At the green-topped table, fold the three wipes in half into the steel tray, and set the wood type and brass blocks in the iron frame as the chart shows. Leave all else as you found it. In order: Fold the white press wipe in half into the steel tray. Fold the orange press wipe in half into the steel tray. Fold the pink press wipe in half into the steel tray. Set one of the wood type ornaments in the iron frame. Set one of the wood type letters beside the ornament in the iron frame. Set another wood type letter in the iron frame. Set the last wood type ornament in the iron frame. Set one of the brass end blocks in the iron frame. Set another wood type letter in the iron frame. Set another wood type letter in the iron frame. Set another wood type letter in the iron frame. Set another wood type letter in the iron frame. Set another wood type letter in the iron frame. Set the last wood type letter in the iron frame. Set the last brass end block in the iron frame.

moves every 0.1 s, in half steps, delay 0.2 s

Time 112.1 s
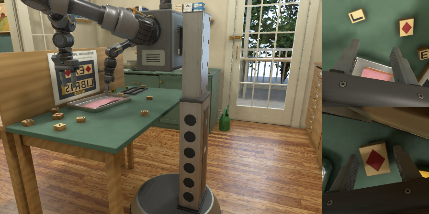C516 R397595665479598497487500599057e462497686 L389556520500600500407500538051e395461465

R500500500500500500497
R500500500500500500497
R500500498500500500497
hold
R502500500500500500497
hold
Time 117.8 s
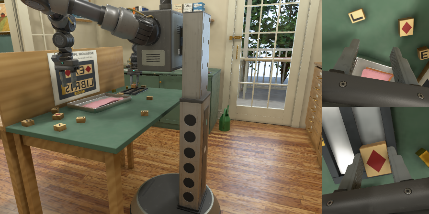C516 R446590698492598480407500537039e505491711 L389556520500600500407500538051e395461465

hold
R500502500
R500506500
R500510500
R500510500
R500510500500498500500
R500510502
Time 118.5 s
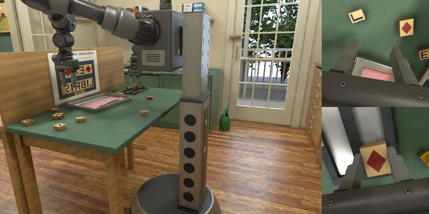C516 R446591698492598480407500537039e504492711 L389556520500600500407500538051e395461465

R500508502
R500506502
R500504502
R502504502
hold
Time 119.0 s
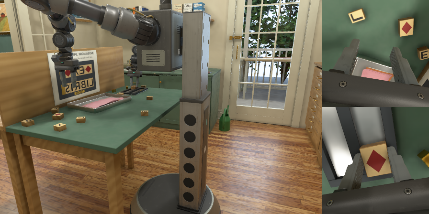C516 R445593699492598480407500536039e504493711 L389556520500600500407500538051e395461465

R502502500
R500502500
hold
R500502500
hold
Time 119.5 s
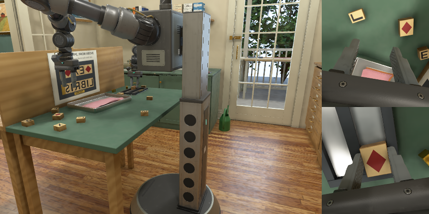C516 R446594699492598480407500536039e504493711 L389556520500600500407500538051e395461465

hold
hold
R500502502
hold
hold
R500502502500500500510
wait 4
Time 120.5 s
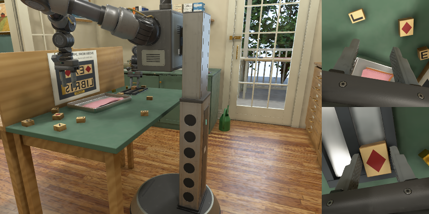C516 R446594699492598480407500536049e504493711 L389556520500600500407500538051e395461465

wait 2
R500484500
R500470500
R500460498
R502460498
R500460500e504470499
R500464500e504472499
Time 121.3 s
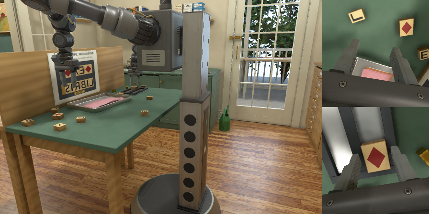C516 R446589699492598480407500536049e506490711 L389556520500600500407500538051e395461465

R500476500e500482498
Re502496500
hold
hold
hold
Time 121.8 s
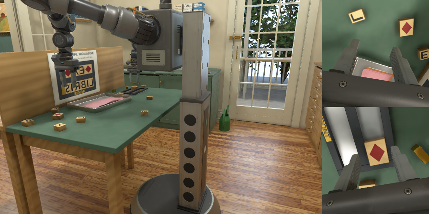C516 R446583699492598480407500536049e506486711 L389556520500600500407500538051e395461465

R490498487500506500500
R480498470500514500500
R467496452500526500500
R460496439500532500500
R455494431500536500500
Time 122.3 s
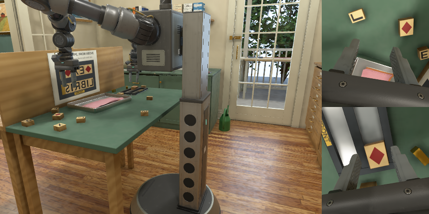C516 R443583696491598481409500542049e504487711 L389556520500600500407500538051e395461465

R454496429498536500503
R453496432498536500500
R452496430498536500500
R452494430500536500500
R455494431500536502500e446498477
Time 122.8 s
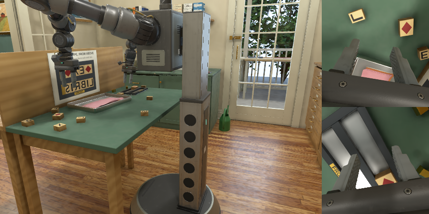C516 R432582680486598484426500567052e494489707 L389556520500600500407500538051e395461465

R455496431500536502500
R455494431498536502500
R454494429498536500500
R455494433500536500500
R453496434500536502500
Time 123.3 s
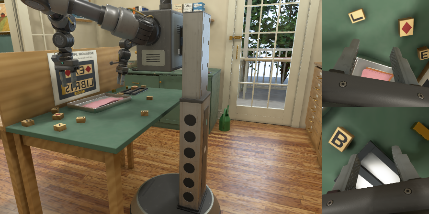C516 R421580663481597488449500586052e480489701 L389556520500600500407500538051e395461465

R455496433500536502503e433498450
R455496431498538502500
R454494429500538500500
R455492431500536500500
R455494431500534502500
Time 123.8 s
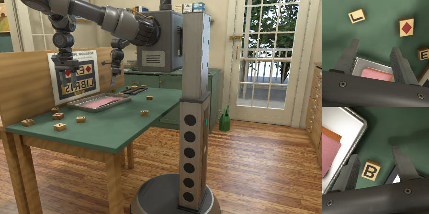C516 R410580646477597495478500598055e464490689 L389556520500600500407500538051e395462464

R455496433500536502500
R457496433500536502500
R464496444500530500500
R474496459500522500500e467494452
R485498478
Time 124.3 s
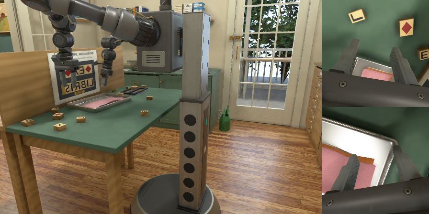C516 R399578630476597502508500600055e450491672 L389556520500600500407500538051e395462464

R495498493500504502500
hold
hold
hold
B500500503
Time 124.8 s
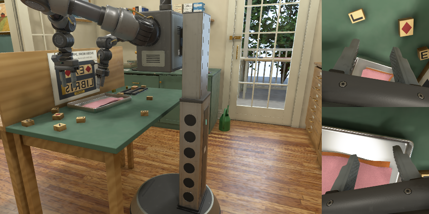C516 R396578626476597504515500599055e447490669 L389556520500600500407500538051e395462465

B500500513
B500500528
B500500543
R499500494 L501500494 B500500556
B500500566
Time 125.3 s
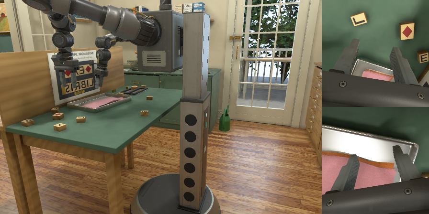C516 R393578620476597502510500600055e440490664 L391556514500600500406500533051e401462456

L501500496 B500500573
R500498498 B500500576
B500500577
B500500576
B500500570
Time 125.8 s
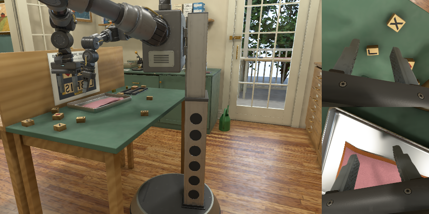C516 R380578587476597496485500599055e414490639 L404556483500600500400500509051e430462429

B500500561
R501500504 B500500552
B500500538
B500500523
R501500504 L499500504
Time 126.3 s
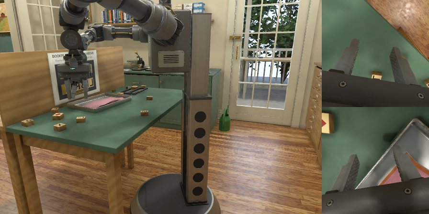C516 R376578555477597491464500593055e398490616 L423556459500600500401500487051e457462413

R499500506 L497500504
hold
hold
hold
R488506500500504502500
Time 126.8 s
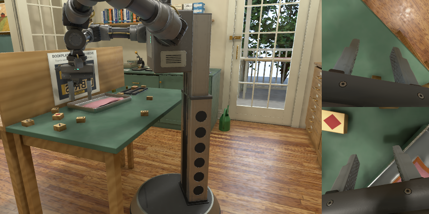C516 R376578552478597490461500592055e397490615 L425556457500600500401500484051e459462413

R470512502498508502500
R450522505499514504500
R436526505499518504500
R428532504499520506500
R428530502499520506500
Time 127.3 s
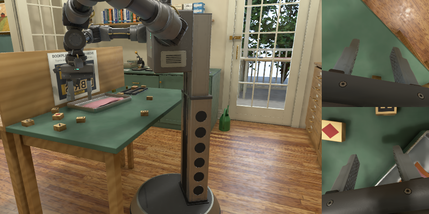C516 R369581552475597491467500595055e397493613 L425556457500600500401500484051e459462413

R432532503499518506500
R440532504499516506500
R456530502499512506500e503518479
R474528499
R488526498
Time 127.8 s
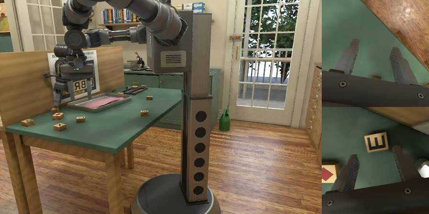C516 R353589553471595495482500598055e398500607 L425556457500600500401500484051e459462413

R492526497
R494522499
R496516501
R498508500
hold
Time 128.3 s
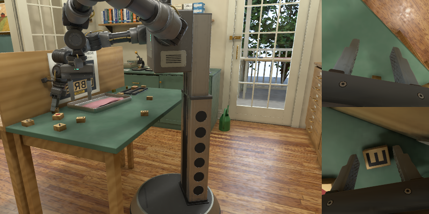C516 R350595553469595495484500599055e398503605 L425556457500600500401500484051e459462413

hold
hold
R500498500500500500497
R500498500500500500497
hold
R500500500500500500497
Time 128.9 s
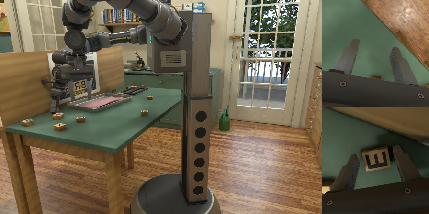C516 R349595553469595495484500599055e398504604 L425556457500600500401500484051e459462413

hold
R500500500500500500497
hold
R500500500500500500497
hold
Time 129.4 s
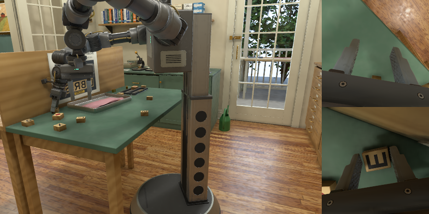C516 R349595553469595495484500599046e398504604 L425556457500600500401500484051e459462413

R500500500500500500497
hold
R502500500500500500497
hold
R500500500500500500497
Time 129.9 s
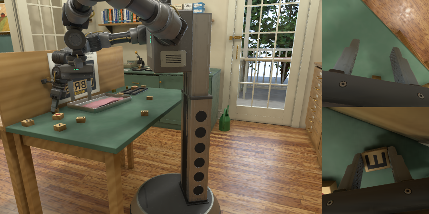C516 R349595553469595495484500599039e398504604 L425556457500600500401500484051e459462413

R500500502500500500497
R500500502500500500497
R500500502500500500497
R500500500500500500497
R500500500500500500497
R500498500500500500497
R504492499500500500497
R506482499500500500497
R510470499500500500497
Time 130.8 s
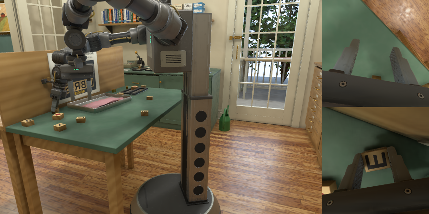C516 R350595553469595495484500599039e398503605 L425556457500600500401500484051e459462413

R514460500500500500497
R526456501500496500497
R539458505500490500497
R555466507500484500497e496468543
R568474509500478498500e498472545
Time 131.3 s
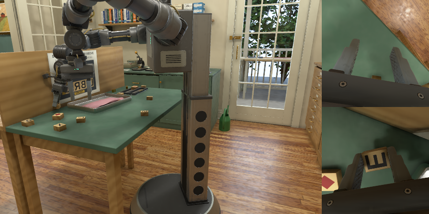C516 R355586553469595494481500598039e397498609 L425556457500600500401500484051e459462413

R576480510500474498500e498476545
R576482510500474498500
R564488510500478500500
R545490506500484500500
R527494502
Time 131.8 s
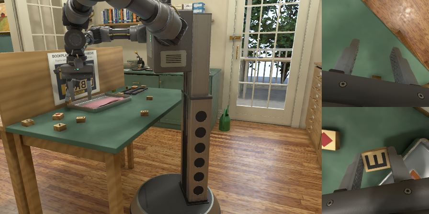C516 R371581555471595488462500593039e397493619 L425556457500600500401500484051e459462413

hold
hold
hold
R500500502500498500497 B500500497
R500500502500498500497 B500500485
B500500469
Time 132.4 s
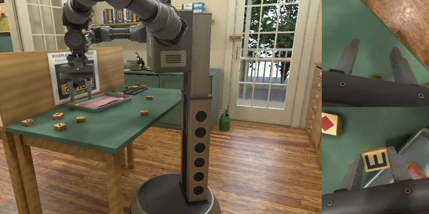C516 R375580555471595487459500591039e397492621 L425556457500600500401500484051e458462413

L499498504 B500500452
R499502506 L497498506 B500500440
R501500506500502500497 B500500431
B500500427
L500500502 B500500427
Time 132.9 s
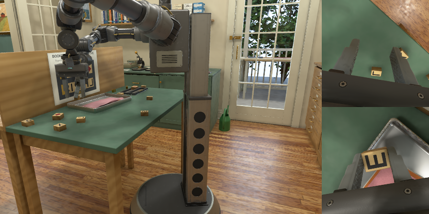C516 R376580573470595491470500595039e407492635 L414556469500600500400500496051e442462421

B500500431
R500500500 B500500441
L502500498 B500500453
R500500498 B500500469
R499498496500500500497 B500500485
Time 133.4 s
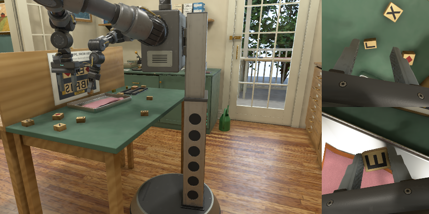C516 R387580610469595499496500600039e434492663 L395556500500600500403500523051e409462448

R499498492500498500497 L501500494
hold
R500500498
R500500502500502500497
R501500504500502500497
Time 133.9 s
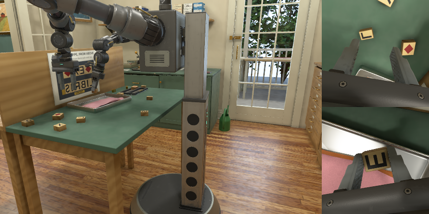C516 R389580615469595500500500600039e437492665 L394556504500600500404500527051e406462450

R500500500500500500497
R500500500500500500497
hold
R502500500500500500500
hold
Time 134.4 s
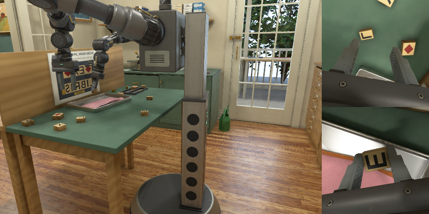C516 R389580615469595500500500600039e437492665 L394556504500600500404500527051e406462450

hold
hold
R510500513500492500500
R522500529500484500500
R537500554500474500500
R549500566500468500500
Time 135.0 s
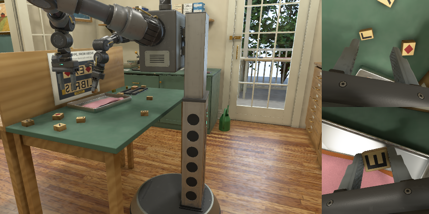C516 R389580615469595500499500600039e437492666 L394556504500600500404500527051e406462450

R554502573500464500500
R556502573500462500500e574498587
R554502573500462498500e577496580
R554500573500462498500e583498576
R554500573498464500500e582498570
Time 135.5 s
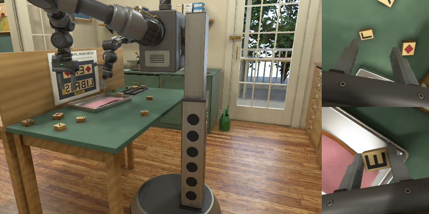C516 R402581632470595491469499595039e455492688 L394556504500600500404500527051e406462450

R556502573498464500500
R554502573500462500500
R556500575500462500500
R554500573500462500500
R554500575500462500500
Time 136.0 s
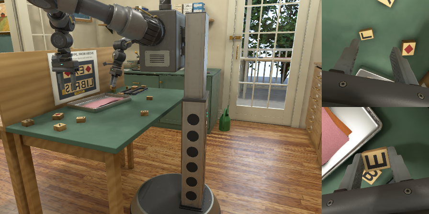C516 R415581650475595482441500581039e476492703 L394556504500600500404500527051e406462450

R554502573500462500500
R556502573500462500500
R556502573502462500500e563492518
R556502575502464500500e558490514
R552504572500466500500
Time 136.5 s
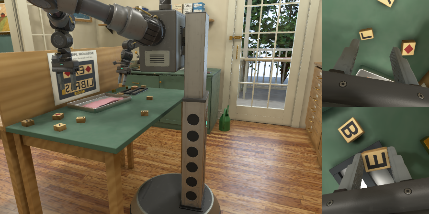C516 R427581666480595475421500561039e491492710 L394556504500600500404500527051e406462450

R547506568500472498500
R538510561500480500500
R527512553502490500500
R517514538
R510510527
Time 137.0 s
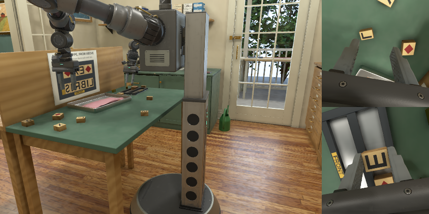C516 R440583684488595471407500538039e505492713 L394556504500600500404500527051e406462450

R506506513
hold
hold
hold
R500504500500498500500
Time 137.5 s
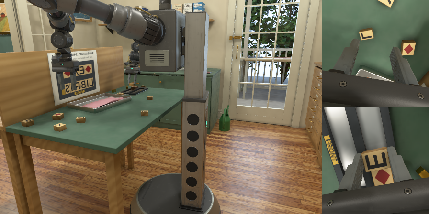C516 R442585689488595471407500537039e506492713 L394556504500600500404500527051e406462450

R500510500
R500518500
R500522498
R500522500
R500518500
R500514500
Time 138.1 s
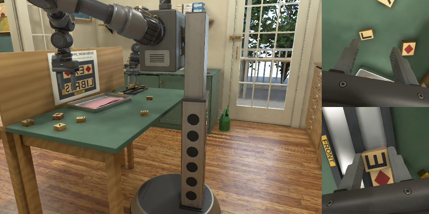C516 R442589689488595471407500536039e505494713 L394556504500600500404500527051e406462450

R500512500
R500512500500498500500
R500514500
R500512500
R500508502
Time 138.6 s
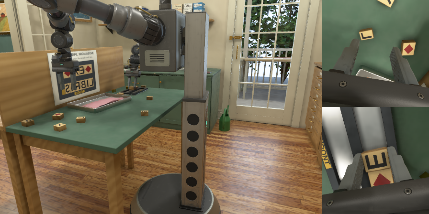C516 R442592689489595471407500536039e504495713 L394556504500600500404500527051e406462450

hold
R503502504
hold
R502502502
R500502500
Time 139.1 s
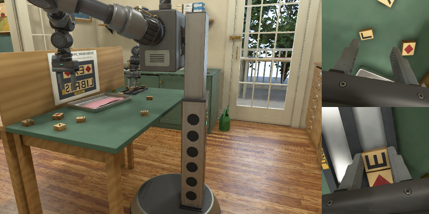C516 R442593690488595471407500536039e504496713 L394556504500600500404500527051e406462450

R500502500
R500502500
hold
hold
R500500500500500500510
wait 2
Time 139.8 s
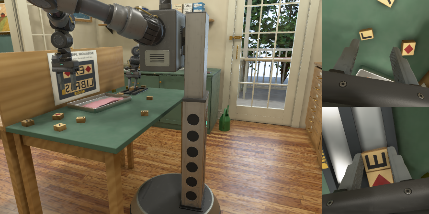C516 R442594690488595471407499536039e504496713 L394556504500600500404500527051e406462450

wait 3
R500480500
R497460496500502500500
R489442481502506500500e502472500 Le502500500
R479442460504510497500
R463456438506514497500
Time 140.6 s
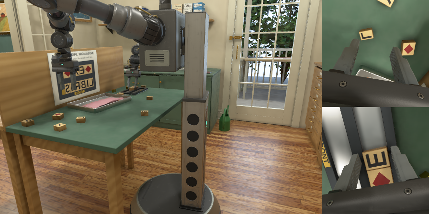C516 R442589689488595471407499537049e505493713 L394556504500600500404500527051e406462450

R455478423506518497500
R450494414505520495500
R450498414505522495500
R450498414505520495500e409492468
R452496416508520497503
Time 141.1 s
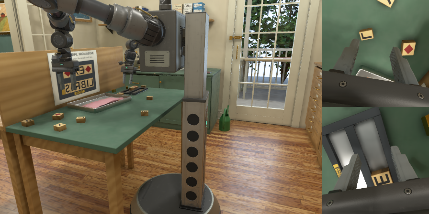C516 R432582673487597477413500549049e491491710 L394556504500600500404500527051e406462450

R452496416508520497500
R452496414506522497500
R450498416505522495500
R450498414505522495500e402490434
R452498414505520493500
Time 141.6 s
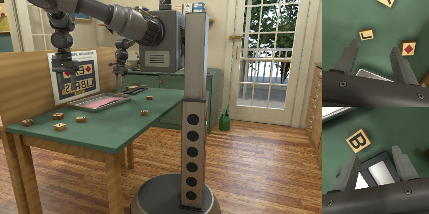C516 R421581652487598485423500564052e469490699 L394556504500600500404500527051e406462450

R452496414505520495500
R452496414505520495500
R452496416505520495500
R452496414503522494500
R454496415503522494503
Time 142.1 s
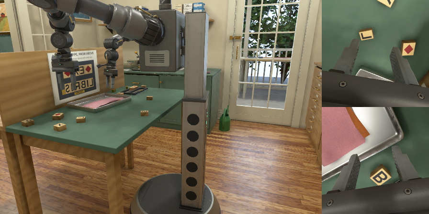C516 R409581632490599492435500576052e447488680 L394556504500600500404500527051e406461450

R454496415505520493500e438496401
R454496413505520493500e444494399
R452496414505520495500
R452496414503522496500e458494395
R452496414503522494500e463492386
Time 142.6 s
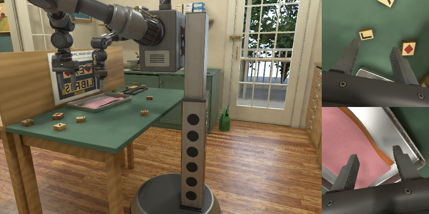C516 R397580611495600497450500586055e433489656 L394557504500600500404500527051e407462450

R455496417503520494500e468492385
R464498430503516496500e479494402
R473496447502512498500e488490425
R486502472
R493498491500502500500
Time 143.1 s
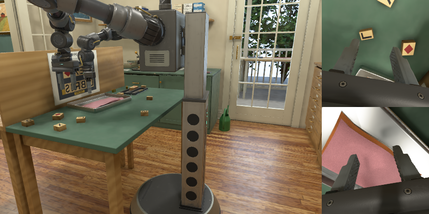C516 R387579592499600500464500593055e426487631 L394556504500600500404500527051e406462450

hold
hold
hold
B500500503
B500500511
